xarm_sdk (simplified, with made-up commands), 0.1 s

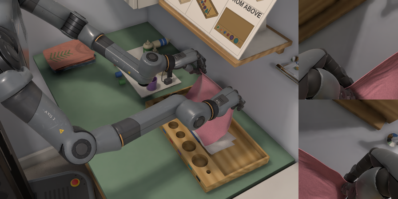R 758 -195 170, 60 27 -76, 75 16 65, 0, tips 21 51 121, 25 60 127, 6 37 119, -13 48 121. L 722 -5 174, 66 0 -75, -75 -15 -65, 0, tips 15 -40 124, 24 -49 124, 6 -50 125, -13 -47 121. Camera 261 -930 991, 19 70 -69, 96 -27 -1
right.set_servo_cartesian([758.3, -195.3, 169.7, 139.5, -6.1, 107.2])
right.set_gripper_position(0)
right.move_thumb(21.0, 50.7, 120.6)
right.move_index(24.6, 60.2, 127.4)
right.move_middle(5.6, 37.3, 118.5)
right.move_ring(-12.6, 47.6, 121.1)
left.set_servo_cartesian([722.3, -5.4, 174.3, -139.3, -5.6, -83.1])
left.set_gripper_position(0)
left.move_thumb(14.5, -40.3, 123.8)
left.move_index(23.6, -49.0, 124.4)
left.move_middle(5.6, -49.6, 124.7)
left.move_ring(-12.6, -47.2, 121.4)

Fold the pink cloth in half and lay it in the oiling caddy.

right.set_servo_cartesian([764.5, -193.7, 159.6, 138.9, -6.3, 107.2])
right.set_gripper_position(1)
right.move_thumb(22.5, 75.5, 105.4)
right.move_index(21.6, 25.5, 111.7)
right.move_middle(5.6, 37.9, 118.8)
right.move_ring(-13.1, 47.5, 121.1)
left.set_servo_cartesian([727.4, -4.0, 163.2, -138.8, -5.6, -83.7])
left.move_thumb(22.2, -78.6, 102.8)
left.move_index(21.9, -26.9, 112.3)
left.move_middle(5.6, -37.6, 118.1)
left.move_ring(-12.1, -47.2, 121.4)
